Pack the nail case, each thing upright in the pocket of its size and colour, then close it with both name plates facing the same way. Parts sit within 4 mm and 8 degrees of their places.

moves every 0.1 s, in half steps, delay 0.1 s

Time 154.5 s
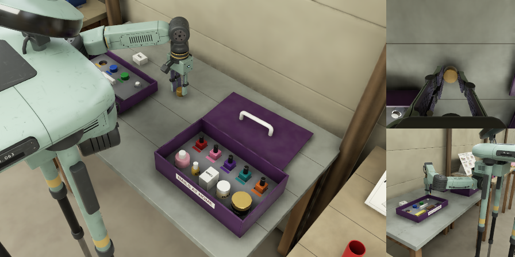C546 R491727519500600500572500431030e402677506

R500500500500500500495
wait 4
R494482505500498500500
R482464510500494500500
R462450520500488500500
R444446530500482500500
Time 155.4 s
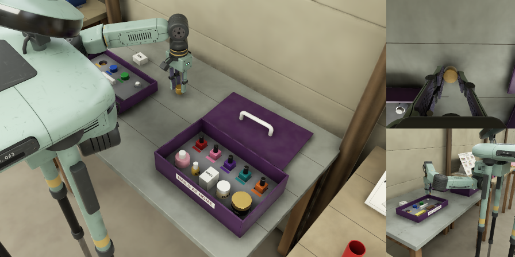C546 R490724520500600500573500432030e401675505

R432444537500476500500e450446464
R422448541500474500500e447440456
R413464546500472500500
R410482549500470500500
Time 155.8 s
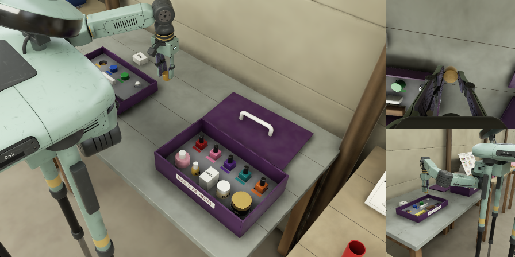C546 R474711528501600500584499446030e389665496

R405496553498470501500
R407500548500470503500
R406500550501468502500
R404500551501468502500
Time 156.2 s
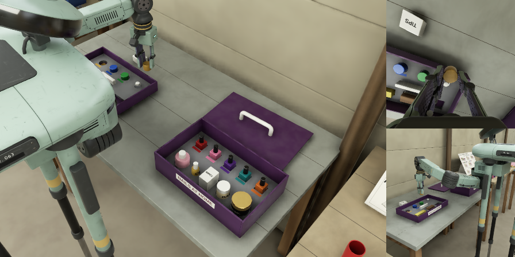C546 R454710538500600499594499466030e379666489

R403500552500470500500
R407502551500470500500
R404504551501468502500
R407506548501470502500
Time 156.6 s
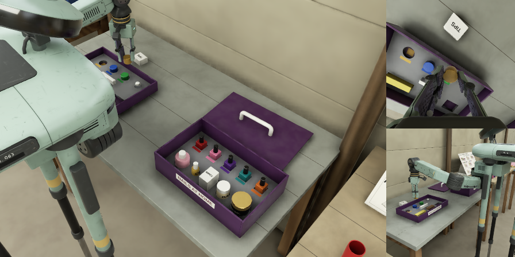C546 R434710549501600499599499489030e373667484

R411514547501472502500
R419524544501474502500
R437532534501478502500
R451536526501484502500
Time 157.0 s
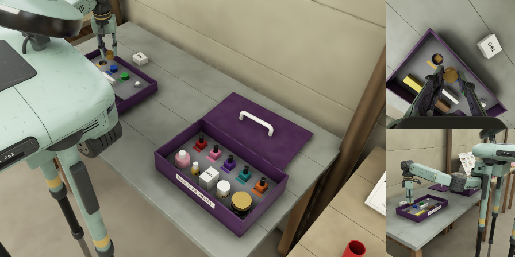C546 R418713558501600499600499506030e371669483

R470532518501490502500
R484526509
R494514502500498500500
hold
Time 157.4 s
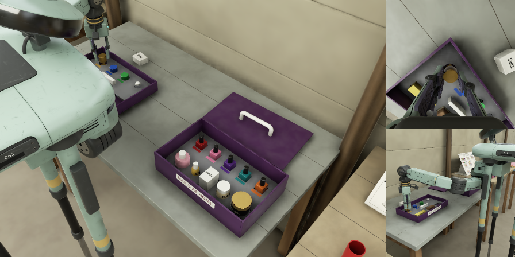C546 R411720562500600500599500515030e370672482

hold
hold
R503502500
R503504500
R500508500
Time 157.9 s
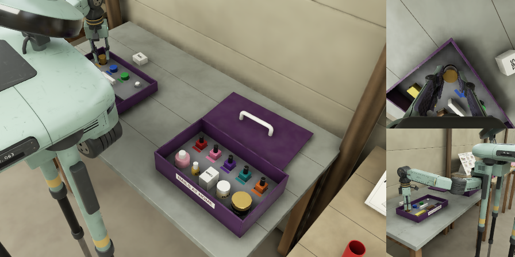C546 R411721562500600500599500515030e370673482

R500512500
R500512500
R500512500
R499512498
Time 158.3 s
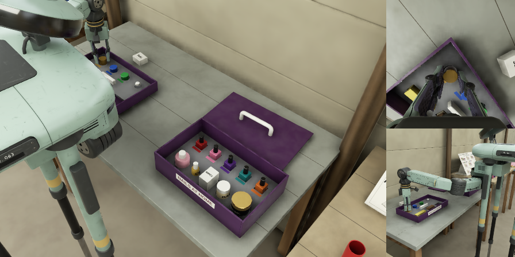C546 R411723562500600500599500515030e370674482

hold
R500502500
hold
hold
R500500500500500500511
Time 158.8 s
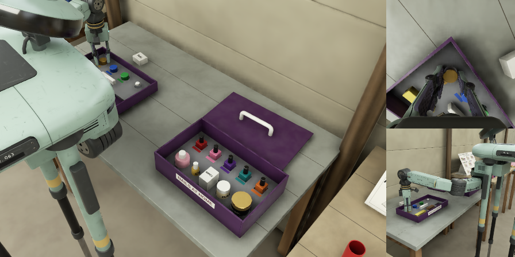C546 R411724562500600500599500515030e370675482

hold
hold
hold
hold
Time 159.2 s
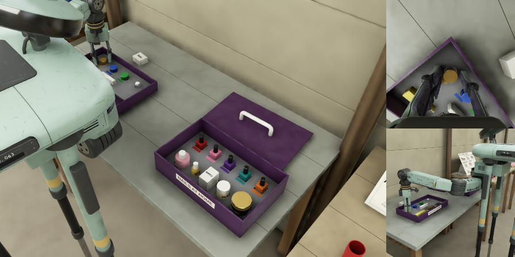C546 R411724562500600500599500515041e370675482

hold
R500482500
R501464502500498500500
R511454504501496502500
R524454506503490500518
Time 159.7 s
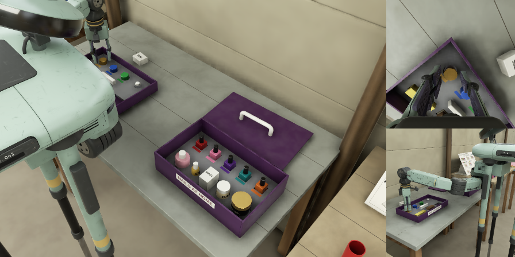C546 R411721562500600500599500516041e370673482

R545466512504482502500
R561482519505474503500
R575494523505468503500
R578498523508466503500
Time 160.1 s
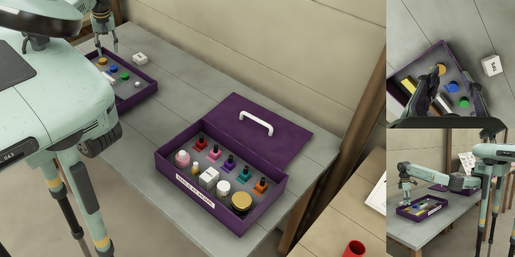C546 R421714565498600503595501531058e377668488

R579500521508466503500
R581504523508466503500
R571510521507470502500
R564516519507474502500
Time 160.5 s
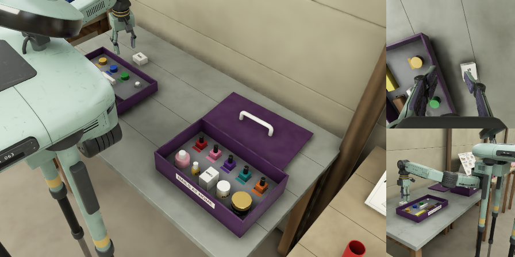C546 R438714570494600507585501553059e387666495

R547518515504478502500
R539518511504484502500
R521512506503492500500
hold
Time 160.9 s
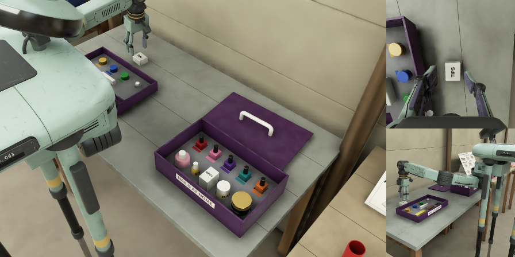C546 R447717572492599509577501564059e393666499

R500500500
R500500500
R500504500500500500491
R500522500
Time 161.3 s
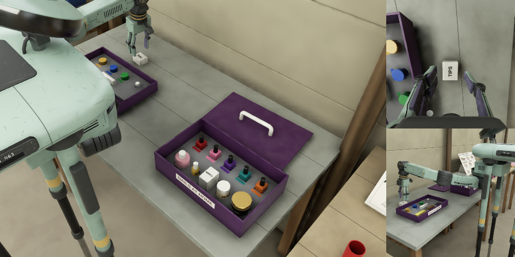C546 R448718572492599509576500565059e393667499

R500540500
R500544500
R499534498
R499518498
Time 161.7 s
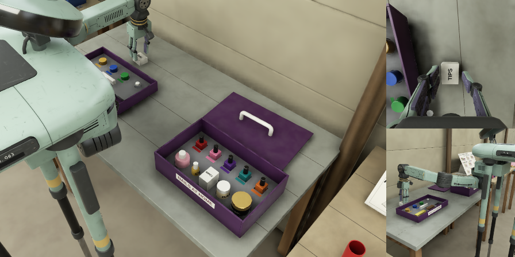C546 R448724572492599509576500565050e393670500

hold
hold
R500500500500500500486
hold
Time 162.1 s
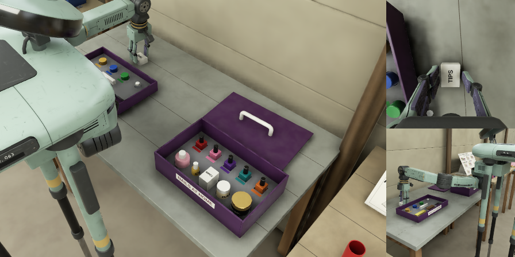C546 R448727572492599509576500565050e392671499

hold
hold
hold
hold
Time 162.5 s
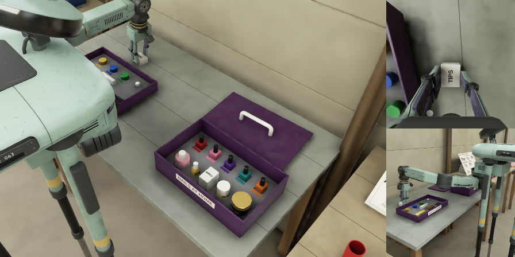C546 R448727572492599509576500565041e392671499

R500500500500500500494
hold
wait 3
R499482493
R496462483500498500500
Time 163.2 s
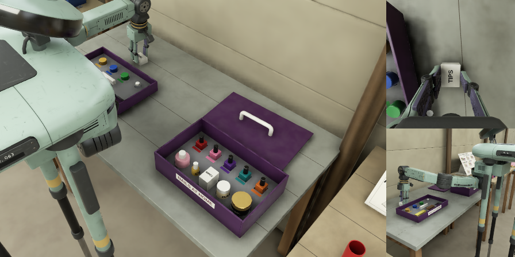C546 R448727572492599509576500565041e392670499

R491442462
R487436442500498500500
R483440428500496500500
R479452415
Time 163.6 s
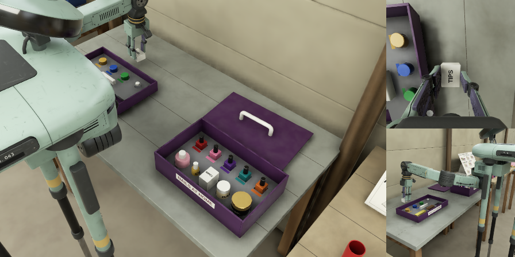C546 R446717565492599510575500566041e388665495

R477474403497496500500
R475490395497496500500
R475500392497494500500
R475502392497494500500
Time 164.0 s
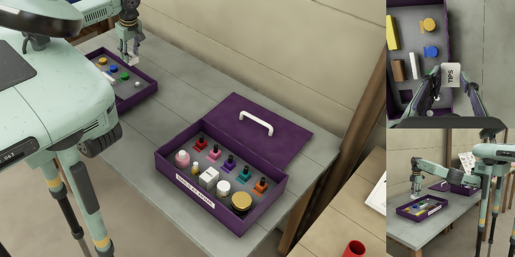C546 R442710546492599510573499568041e376660484

R474506390497496500500
R475508392497496500500
R477516396497494500500
R479524405
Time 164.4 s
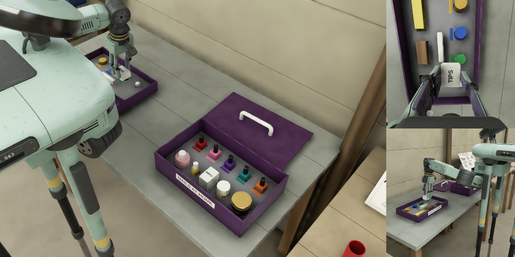C546 R436711521491599510571499571041e363660467

R482530421497496500500
R486532438e479508460
R491530462497498500500
R496526480
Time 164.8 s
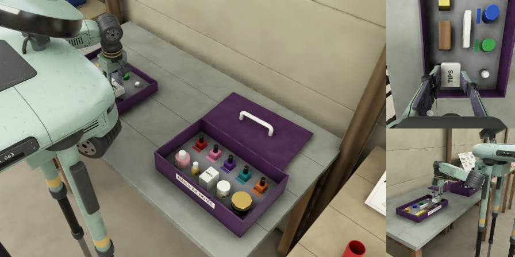C546 R432716506491599509569499572041e358661459

R498516491
hold
hold
hold
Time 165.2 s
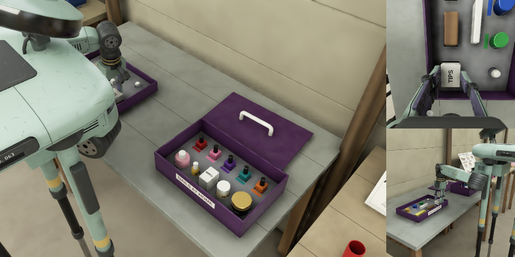C546 R432720504491599508569500573041e357663458

hold
hold
R498500501
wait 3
R500502500
hold
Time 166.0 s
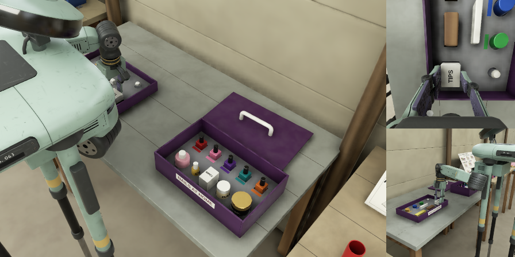C546 R432720504491599508569500573041e357663458

R500506500
R500508500
R500512500
R500512500
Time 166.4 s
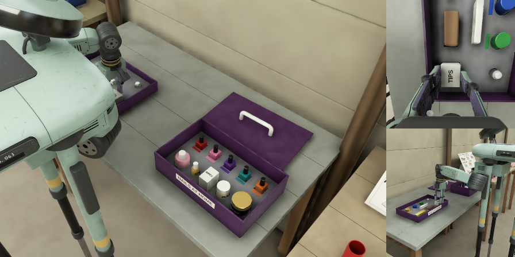C546 R432721504491599508569500573041e357663458

R500512500
R500510500
hold
hold
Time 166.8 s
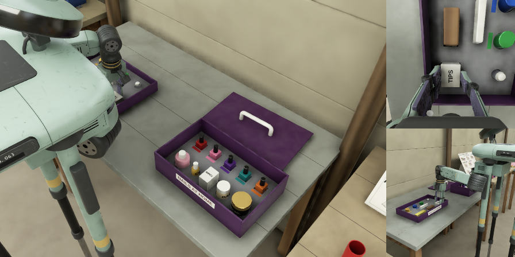C546 R432724504491599508569500573041e356664458

R500500500500500500510
hold
hold
hold
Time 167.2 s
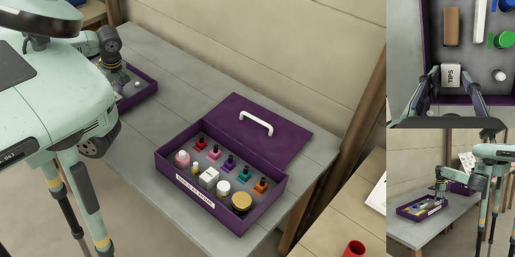C546 R432724504491599508569500573050e356664458

hold
hold
R498484504
R496466511499500498480
R491462526
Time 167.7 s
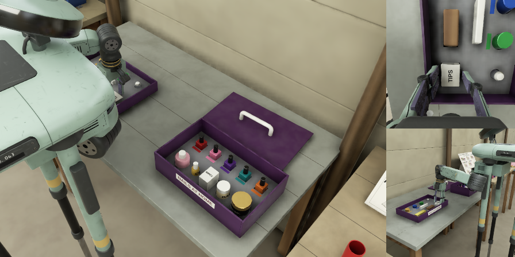C546 R431720505492599508569500573050e357663458

R484468546496500495500
R473476570495500494500
R468486586492500494500
R467490587492500494500
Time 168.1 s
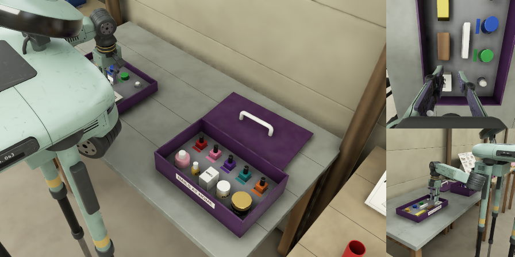C546 R426715518495600504569500573031e358664461

R470494579495500494500
R477498562496500495500
R482502547497500497500
R489504528
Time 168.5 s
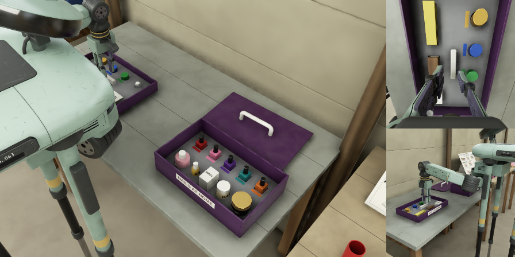C546 R422714531499600500569501573031e360666466

hold
hold
hold
R501520502500500500491
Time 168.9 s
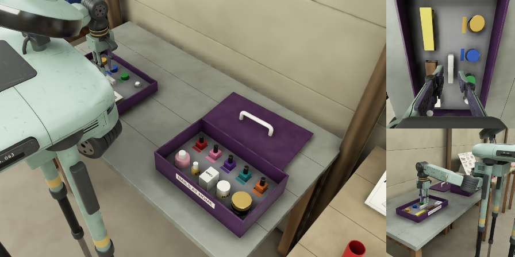C546 R421715533500600500569500573031e360667467

R501540502
R500544500
R500534500
R500520500
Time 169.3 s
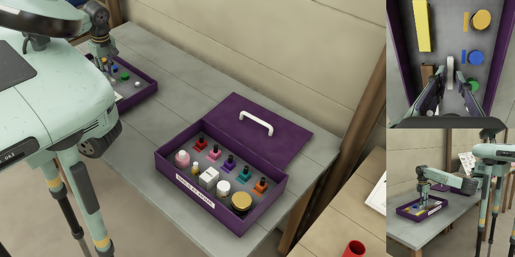C546 R421722533500600500569501573022e360671468

hold
hold
R499498498502500499478
hold
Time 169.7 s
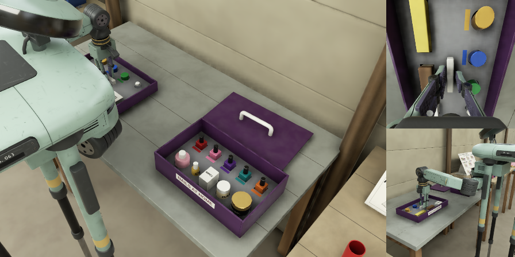C546 R421723533500600500569500573022e360671468

R500500500500500500500
hold
hold
hold
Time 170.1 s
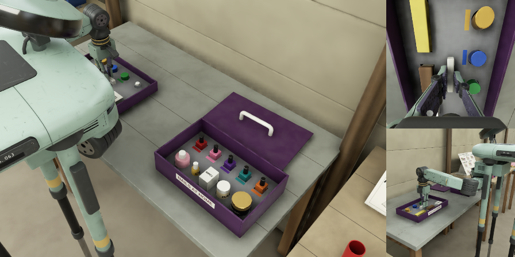C546 R421723533500600500569500573014e359671467

hold
hold
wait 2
R509486492
R523470483
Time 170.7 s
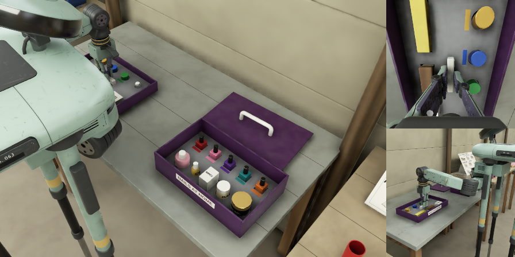C546 R421723533500600500569500573014e359671467

R542460466
R562456449
R574458439
R576462435
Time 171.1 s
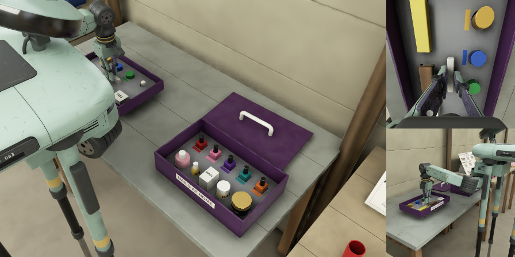C546 R429717526500600500568500573014e361667468

R580464431
R580462431e528460521
R580462431e532456522
R577464431e535458522
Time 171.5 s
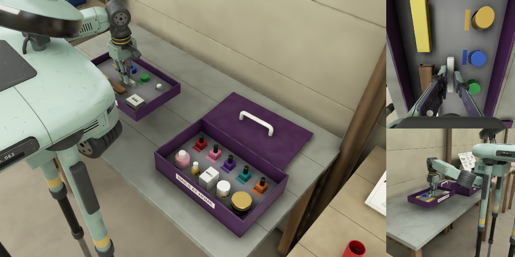C546 R445709512499600500568500573014e366660471

R576464429e541456523
R575464428e545476537
R575464428e550488549
R575470425499502498500e560498557
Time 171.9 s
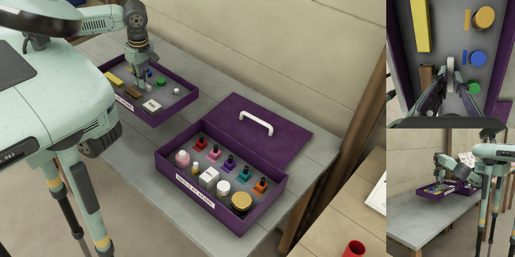C546 R461702497499600500568500573014e374651477

R577478421e569500562
R574488418e579508567
R573494419e584492554
R571496417e591486548
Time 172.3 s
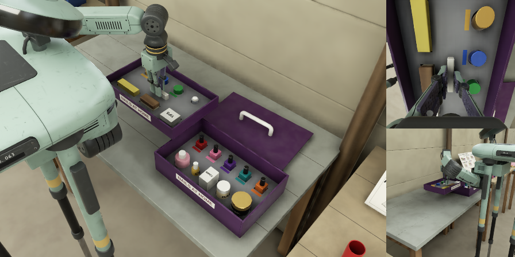C546 R477698481499600500569500573014e388651490

R570494416e603490546
R569494414e616502548
R567494413e627504541
R566494411e632502531
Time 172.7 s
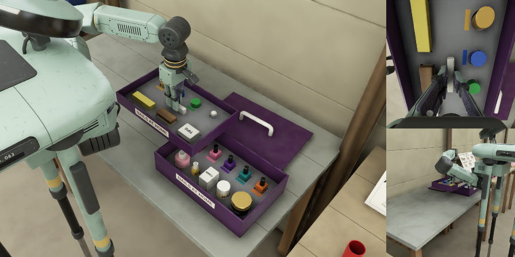C546 R493698461499600500569500573014e417649501

R565494410e639504520
R565494410e643508509
R564494408e642508496
R562494407e643512485
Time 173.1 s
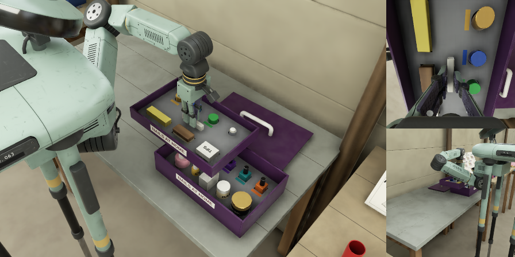C546 R504697445499600500569500573014e438649504

R559494409e627500473
R556496415499502498500e616500463
R546500428e598510466
R535506443e573510471
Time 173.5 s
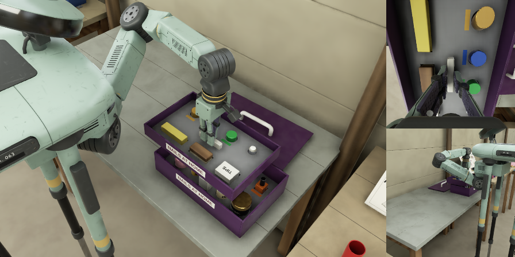C546 R517697426499600500569501572014e465649499

R522514465
R514516480
R506510492
R502502499
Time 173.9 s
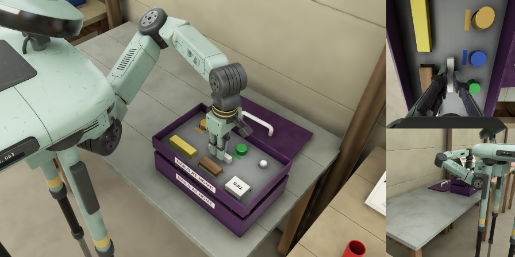C546 R522700417499600500569500572014e476651494

hold
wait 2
R500500500
R500504500
R500508500
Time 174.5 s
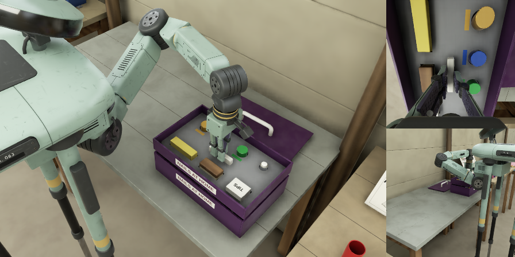C546 R522701417499600500569501572014e477651494

R500508500
R500508500
R499508498
R497506500
